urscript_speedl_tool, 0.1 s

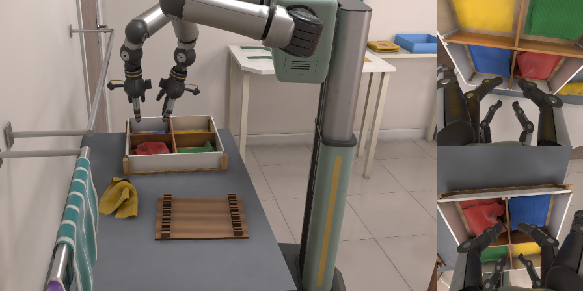R -275 650 1560, 3 100 7, -17 -7 98, 26, tips 0 -22 145, 23 103 129, 0 21 147, -23 103 129. L -178 652 1575, -32 95 1, 16 7 -98, 26, tips 0 22 145, 23 -98 133, 0 -21 147, -23 -103 129. Base. Camera 800, 1 44 90, 100 -3 0

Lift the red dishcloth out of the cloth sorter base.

speedl(in_tool([-0.003, -0.023, -0.014, 0.07, 0.00, 0.01]), a=5) # right
rq_move(202) # right
set_thumb([0.000, 0.000, 0.000]) # right
set_index([0.000, 0.000, 0.000]) # right
set_middle([0.000, 0.000, 0.000]) # right
set_ring([0.000, 0.000, 0.000]) # right
speedl(in_tool([-0.003, 0.023, -0.014, -0.09, -0.01, 0.04]), a=5) # left
rq_move(202) # left
set_thumb([0.000, 0.000, 0.000]) # left
set_index([0.000, 0.000, 0.000]) # left
set_middle([0.000, 0.000, 0.000]) # left
set_ring([0.000, 0.000, 0.000]) # left
set_base([0.000, 0.000, 0.00])
